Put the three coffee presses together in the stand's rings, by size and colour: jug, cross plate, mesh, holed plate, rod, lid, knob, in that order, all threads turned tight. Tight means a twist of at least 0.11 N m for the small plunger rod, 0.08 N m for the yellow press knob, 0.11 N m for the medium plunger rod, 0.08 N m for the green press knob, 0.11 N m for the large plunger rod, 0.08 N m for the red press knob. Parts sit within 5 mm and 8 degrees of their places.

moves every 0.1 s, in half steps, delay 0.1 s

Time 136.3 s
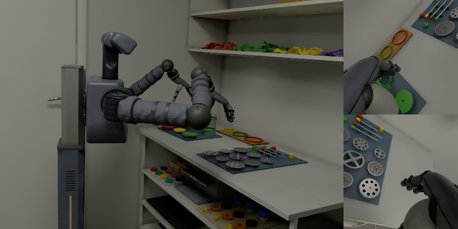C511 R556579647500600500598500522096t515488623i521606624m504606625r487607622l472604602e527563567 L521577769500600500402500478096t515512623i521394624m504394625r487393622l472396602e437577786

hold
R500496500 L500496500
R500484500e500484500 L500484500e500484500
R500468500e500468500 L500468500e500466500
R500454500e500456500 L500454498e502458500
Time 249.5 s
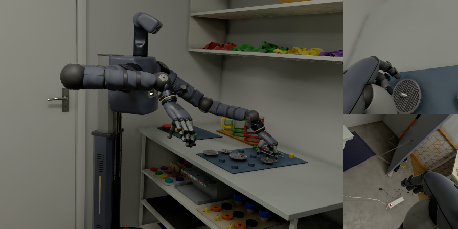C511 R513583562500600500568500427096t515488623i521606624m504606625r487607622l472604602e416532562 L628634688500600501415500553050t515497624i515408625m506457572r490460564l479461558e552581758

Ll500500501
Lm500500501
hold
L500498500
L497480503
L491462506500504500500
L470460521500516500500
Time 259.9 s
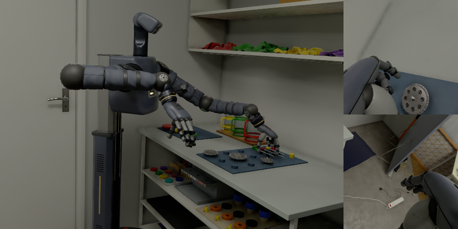C511 R513583562500600500568500427096t515488623i521606624m504606625r487607622l472604602e416532562 L628625688500600498404500529051t515498624i516408625m506457576r491460566l479461560e553579759

Lt500512499i506491500m500451546
Lt500509499i506492499m501442530
Lm501465510
Lm501480500
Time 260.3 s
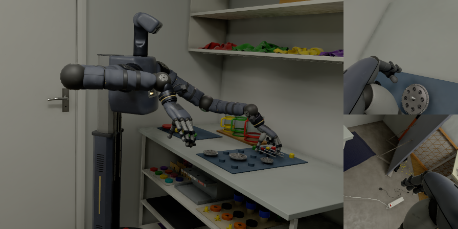C511 R513583562500600500568500427096t515488623i521606624m504606625r487607622l472604602e416532562 L628625688500600498404500529095t515511623i523396625m506405626r491460566l479461560e553579759

hold
hold
Le494512493
Le486528485
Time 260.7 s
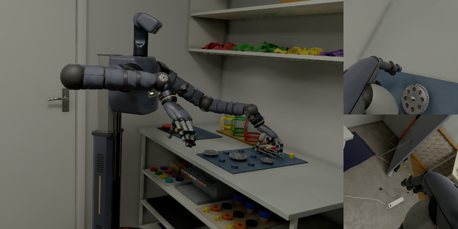C511 R513583562500600500568500427096t515488623i521606624m504606625r487607622l472604602e416532562 L628625688500600498404500529096t515512623i524396625m506394625r491460566l479461560e553579759

L500500500e480536476
Le479536472
Le479536470
Le476536467
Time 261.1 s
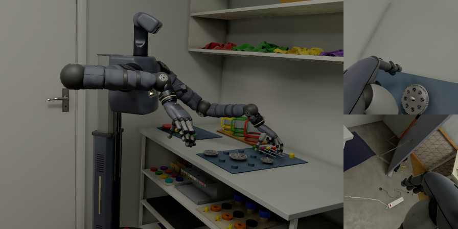C511 R513583562500600500568500427096t515488623i521606624m504606625r487607622l472604602e416532562 L628625688499600498404500529096t515512623i524396625m506394625r491460566l479461560e550586754

Le477532464
Le480526466
hold
hold
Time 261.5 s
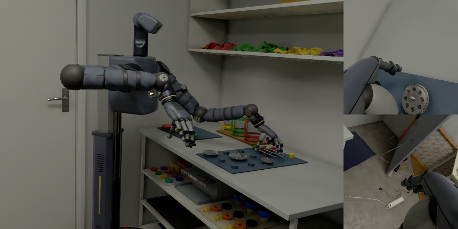C511 R513583562500600500568500427096t515488623i521606624m504606625r487607622l472604602e416532562 L628625688499600497404500529096t515512623i524396625m506394625r491460566l479461560e545593747

hold
B500500499
B500500492
B500500482
B500500469
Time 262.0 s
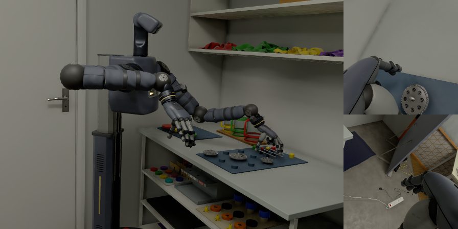C511 R512583562500600500568500426096t515488623i521606624m504606625r487607622l472604602e415532562 L628625687499600498405500530096t515512623i524396625m506394625r491460566l479461560e545593746

R498500499 L499498496 B500500459
R496500499 B500500449
R496500499 B500500441
L498500499 B500500434
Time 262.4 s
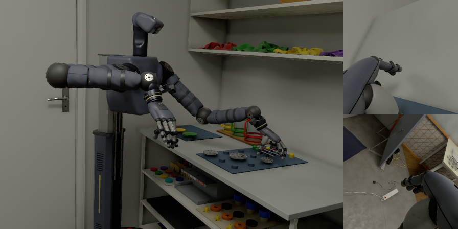C511 R495583555500600500559500419096t515488623i521606624m504606625r487607622l472604602e400532567 L626625666499600498409500541096t515512623i524396625m506394625r491460566l479461560e550593734

B500500429
B500500425
B500500423
R498500500 L500500500 B500500422
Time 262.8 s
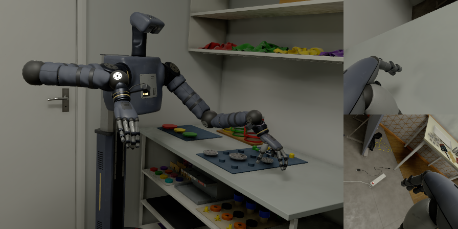C511 R464583549500600500540500408096t515488623i521606624m504606625r487607622l472604602e373532581 L615625629499600498420500559096t515512623i524396625m506394625r491460566l479461560e556593712

B500500424
B500500427
B500500432
B500500438
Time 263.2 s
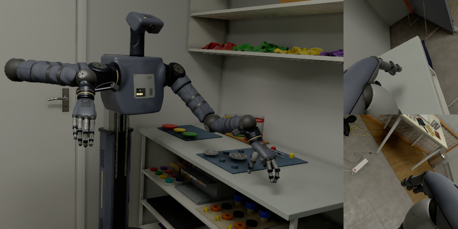C511 R429583549500600500518500402096t515488623i521606624m504606625r487607622l472604602e349532602 L595625592498600498435500576096t515512623i524396625m506394625r491460566l479461560e556593687

B500500446
R502498500 B500500456
L503500503 B500500466
R504500499 B500500477
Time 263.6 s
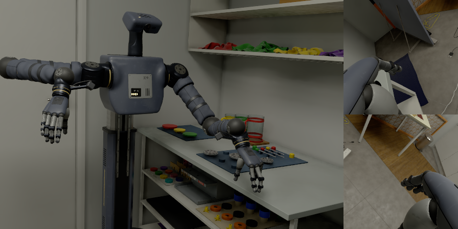C511 R405583555500600500501500400096t515488623i521606624m504606625r487607622l472604602e334532620 L576625569498600499449500586096t515512623i524396625m506394625r491460566l479461560e553593669

R504500501 B500500489
R504500501 L504500501 B504500497
B514500501
R503500497 L502502500 B527500501
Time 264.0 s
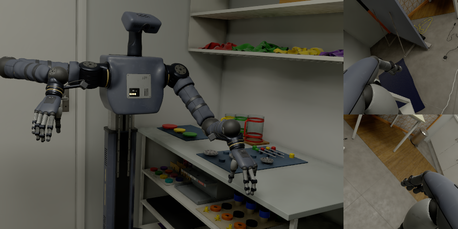C511 R399583557500600500497500400096t515488623i521606624m504606625r487607622l472604602e332532625 L570625564498600499453500588096t515512623i524396625m506394625r491460566l479461560e552593664

B539500500
B549500500
B557500500
B561500500
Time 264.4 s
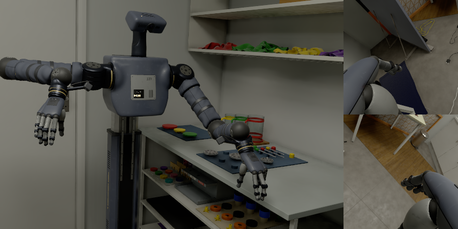C511 R407583543500600500497500400096t515488623i521606624m504606625r487607622l472604602e339532610 L578625550498600499453500588096t515512623i524396625m506394625r491460566l479461560e560593651

B562500500
B560500500
B555500500
B547500500
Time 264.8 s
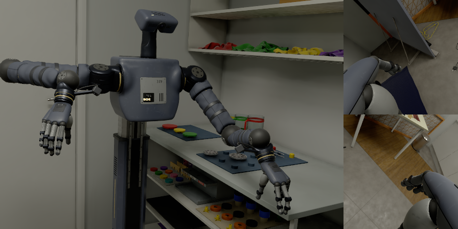C511 R420583518500600500497500400096t515488623i521606624m504606625r487607622l472604602e352532587 L591625526498600499453500588096t515512623i524396625m506394625r491460566l479461560e572593627

B537500500
B525500500
B511500500
B502500504
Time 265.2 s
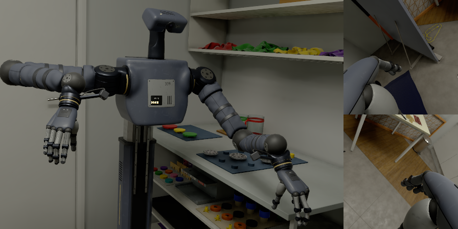C511 R428583503500600501497501400096t515488623i521606624m504606625r487607622l472604602e360532572 L599625511498600499453500588096t515512623i524396625m506394625r491460566l479461560e580593612

B499500511
B499500521
L504502499 B500500531
R505502497 L506504499 B500500540
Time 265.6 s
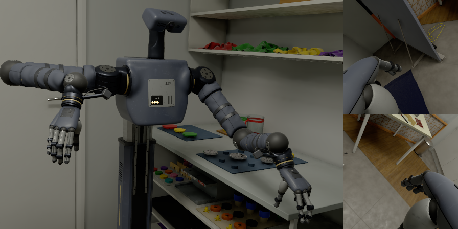C511 R432582502500600500500500400096t515488623i521606624m504606625r487607622l472604602e362532568 L602624515498600499450500587096t515512623i524396625m506394625r491460566l479461560e581593615

R504500499 B500500547
L501498504 B500500554
R500498502 B500500561
L502500501 B500500567
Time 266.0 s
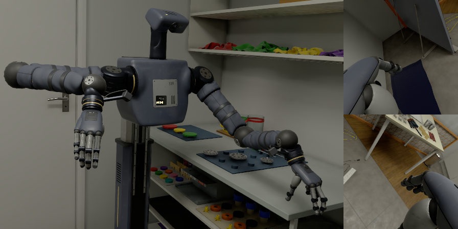C511 R452583497500600500514500401096t515488623i521606624m504606625r487607622l472604602e374532552 L620625534498600498439500579096t515512623i524396625m506394625r491460566l479461560e584593630

B500500572
B500500576
L500500502 B500500579
R500498502 B500500580
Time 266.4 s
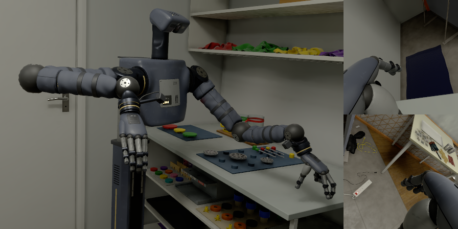C511 R485583495500600500535500406096t515488623i521606624m504606625r487607622l472604602e396532532 L640625567499600498423500564096t515512623i524396625m506394625r491460566l479461560e585593653

B500500581
B500500580
B500500579
B500500576
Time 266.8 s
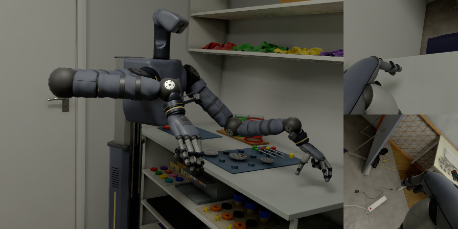C511 R521583501500600500557500418096t515488623i521606624m504606625r487607622l472604602e426532515 L654625609499600498410500543096t515512623i524396625m506394625r491460566l479461560e579593679

B500500573
B500500567
B500500561
B500500555
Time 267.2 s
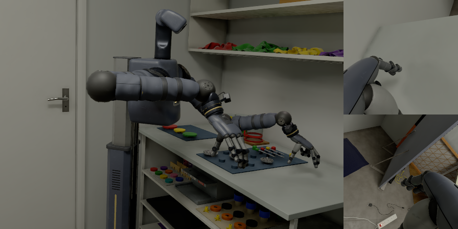C511 R551583514499600500573500432096t515488623i521606624m504606625r487607622l472604602e455532507 L657625649500600498403500522096t515512623i524396625m506394625r491460566l479461560e569593700

R498500499 L498498499 B500500548
B500500539
L500500498 B500500530
R498500499 B500500522
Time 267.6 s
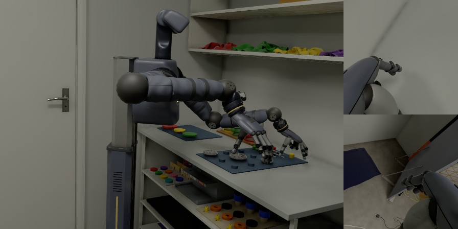C511 R570583526499600500583500444096t515488623i521606624m504606625r487607622l472604602e476532505 L654625675500600498400500508096t515512623i524396625m506394625r491460566l479461560e559593713

B500500512
R498500499 L501498496
hold
hold
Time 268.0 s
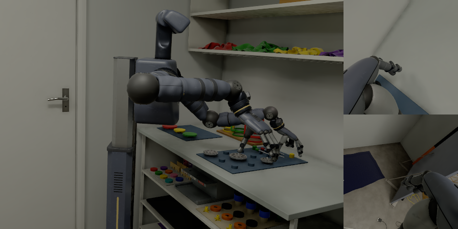C511 R574583530500600500585500447096t515488623i521606624m504606625r487607622l472604602e481532505 L653625682500600498400500503096t515512623i524396625m506394625r491460566l479461560e556593716

hold
hold
L498498511504498501500t500493501i500502500m500503500
L497496521508494500500t500485501i500511500m500511500
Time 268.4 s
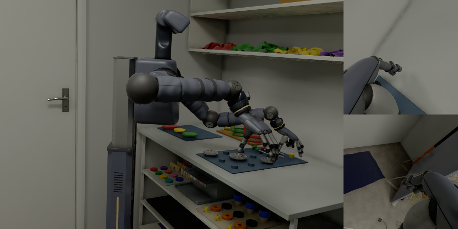C511 R574583530500600500585500447096t515488623i521606624m504606625r487607622l472604602e481532505 L653625682500600498400500503096t515512623i524396625m506394625r491460566l479461560e556593716

L497496532513492501500t500484501i500511500m500512500
L497496538515490503500t500487500i500508499m500512500
L496494544517488502500t500487500i500509499m500512500
L494494551521486501500t500485500i500512500m500512500
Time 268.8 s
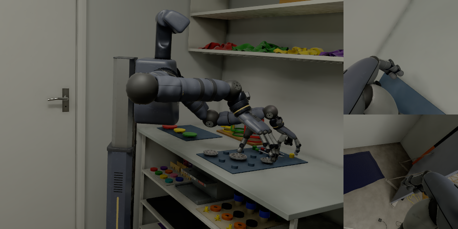C511 R574583530500600500585500447096t515488623i521606624m504606625r487607622l472604602e481532505 L652624688499600506400499498074t515496624i524408625m506406625r491460566l479461560e557592718

L494492559525486502500t500485500i500512500m500512500
L494492563526484504500t500488500i500512500m500512500
L494492563526482504500t500491500i500512500m500512500
L495492565525482502500t500493500i500512500m500512500
